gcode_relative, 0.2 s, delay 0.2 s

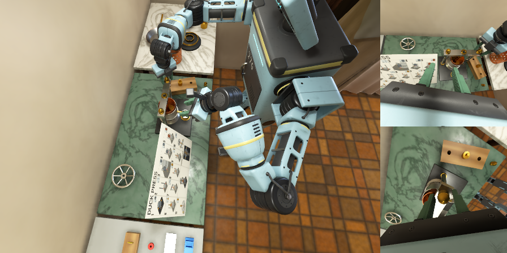R 507 -69 1034, 0 0 -100, -87 -49 0, 42. L 422 202 1198, 60 -28 -75, -42 -91 0, 42. Base. Camera 427 522 1801, -3 -37 -93, -100 8 0

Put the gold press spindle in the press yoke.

T1 G91 G1 X-0.1 Y0.9 Z10.7 A0.0 B0.0 C0.6 S41.6
